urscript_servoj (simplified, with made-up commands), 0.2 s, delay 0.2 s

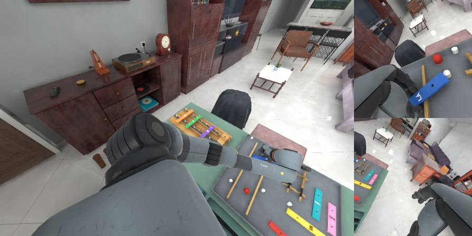R joints -31 69 75 126 95 -99 12, 335 -502 470, 0 0 -100, 100 0 0, 96, tips 17 -13 122, 29 106 123, 6 107 125, -18 107 121. L joints 44 7 -46 51 0 -76 91, 684 104 22, 0 -1 -100, -73 -68 1, 24, tips 17 -26 123, 25 -66 125, 6 -66 125, -13 -40 67. Torso joints 705. Base. Head 62 46. Camera 88 71 681, 33 61 -72, 88 -47 0
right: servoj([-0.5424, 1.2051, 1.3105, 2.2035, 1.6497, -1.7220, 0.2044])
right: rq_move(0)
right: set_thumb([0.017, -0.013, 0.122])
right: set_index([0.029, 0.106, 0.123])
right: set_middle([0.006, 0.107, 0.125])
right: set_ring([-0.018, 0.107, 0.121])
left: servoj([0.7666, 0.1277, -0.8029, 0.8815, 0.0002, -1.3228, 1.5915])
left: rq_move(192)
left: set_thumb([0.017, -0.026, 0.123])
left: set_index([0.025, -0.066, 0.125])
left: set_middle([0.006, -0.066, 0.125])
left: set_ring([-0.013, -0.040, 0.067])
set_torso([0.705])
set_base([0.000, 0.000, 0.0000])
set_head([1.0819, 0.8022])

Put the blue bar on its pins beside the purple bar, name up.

left: servoj([0.7640, 0.1314, -0.7978, 0.8982, 0.0000, -1.3344, 1.5870])
left: rq_move(238)
left: set_thumb([0.018, -0.042, 0.119])
left: set_index([0.024, -0.059, 0.123])
left: set_middle([0.006, -0.059, 0.122])
left: set_ring([-0.013, -0.040, 0.061])
set_base([0.000, 0.000, 0.0003])
